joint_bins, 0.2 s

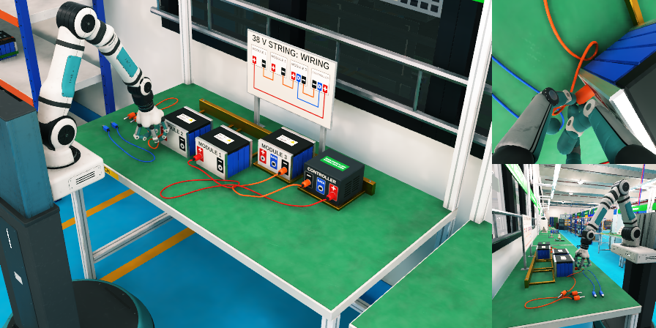R joints -10 20 129 -7 18 105, 515 68 50, 24 0 -97, 1 -100 0, 9, tips 0 -8 144, -18 8 92, 6 16 144, -8 9 143, -26 -8 108. Torso joints 632. Base. Camera -843 -1760 1394, 60 59 -54, 71 -71 1

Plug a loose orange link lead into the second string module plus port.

128 130 125 129 129 127 0 128 127 129 128 128 128 128 128 128 128 128 128 128 128 128 128 128 128 128
